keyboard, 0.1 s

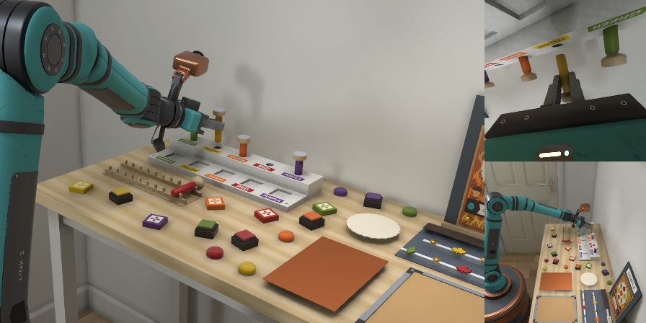R -40 478 1434, 74 34 58, -62 0 79, 16. Base. Camera 1380, 2 37 93, 100 -5 0

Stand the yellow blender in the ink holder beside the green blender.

> x8
